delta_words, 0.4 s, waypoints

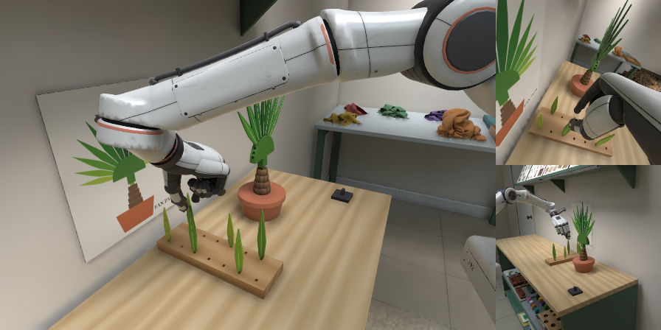R -134 337 570, -14 96 22, 61 -9 78, 4, tips 21 48 176, 22 85 178, 8 61 105, -14 57 94, -30 55 84. Base. Camera 1315, 0 40 91, 100 1 0

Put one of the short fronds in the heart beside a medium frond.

R down 46 near 1 tipaway 0 close 4t500504500i501495500m500500500r500500499l500500500
